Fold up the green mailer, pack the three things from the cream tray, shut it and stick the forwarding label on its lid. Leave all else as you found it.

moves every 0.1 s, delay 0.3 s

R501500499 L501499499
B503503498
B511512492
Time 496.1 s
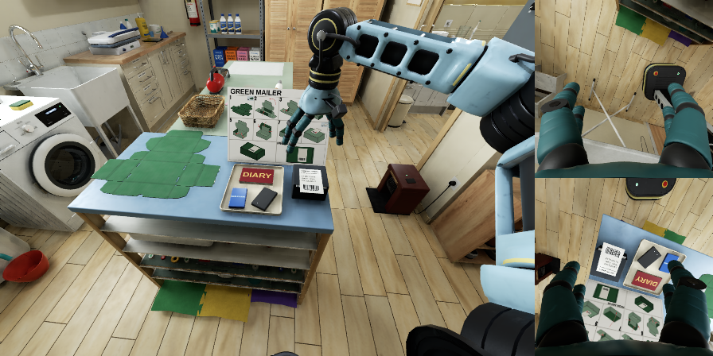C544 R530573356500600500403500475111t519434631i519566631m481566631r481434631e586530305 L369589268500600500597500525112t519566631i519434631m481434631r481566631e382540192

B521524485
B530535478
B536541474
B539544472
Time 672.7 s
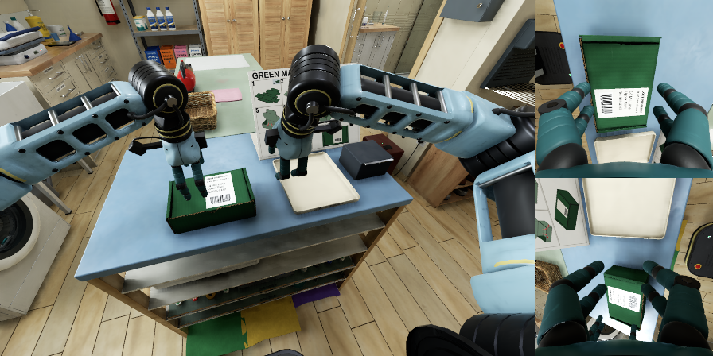C544 R511577340489591540523541412050t519467632i519533631m481533631r481467631e590545307 L455586337495598517474482595087t519552632i519449632m481448632r481552632e404547274

L450479470512500504500
L465485479508500503500
L482493489
hold
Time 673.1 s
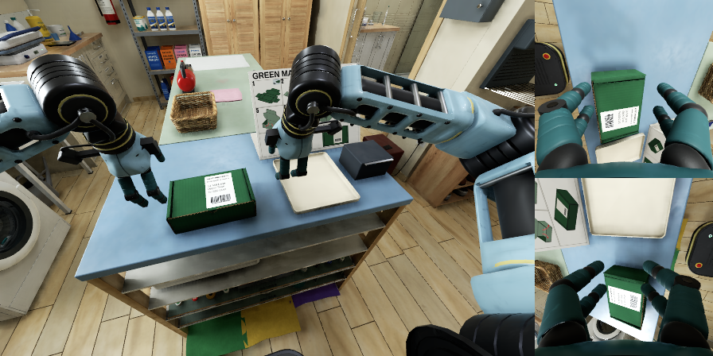C544 R511577340489591540522541412050t519467632i519533631m481533631r481467631e590545307 L436578327491594534475465590087t519552632i519449632m481448632r481552632e388547258

hold
hold
hold
L500499498
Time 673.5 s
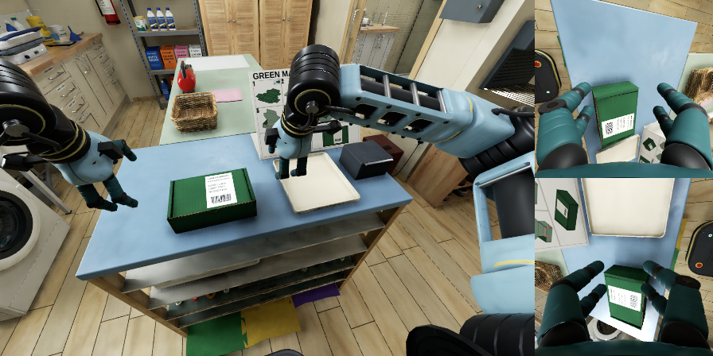C544 R511576341489591540522541412050t519467632i519533631m481533631r481467631e590545308 L427574322489591540476458587087t519552632i519449632m481448632r481552632e382547249

hold
hold
hold
hold
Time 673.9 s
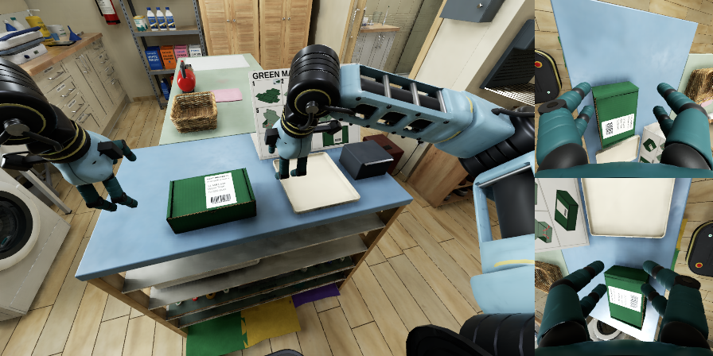C544 R511577340489591540522541412050t519467632i519533631m481533631r481467631e590545307 L427574322489591540476458588087t519552632i519449632m481448632r481552632e382547249

hold
hold
hold
hold
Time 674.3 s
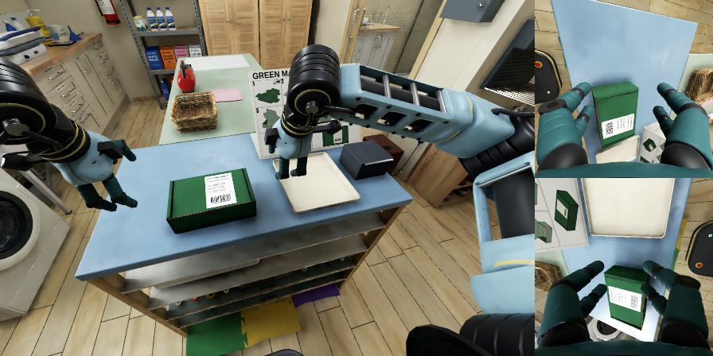C544 R511577340489591540522541412050t519467632i519533631m481533631r481467631e590545307 L427574322489591540476459588087t519552632i519449632m481448632r481552632e382547248

hold
hold
hold
hold
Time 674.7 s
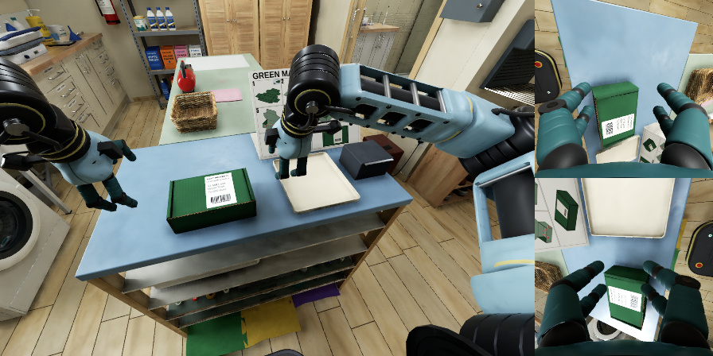C544 R511577340489591540522541412050t519467632i519533631m481533631r481467631e590545307 L427574322489591540476459588087t519552632i519449632m481448632r481552632e382547248

done
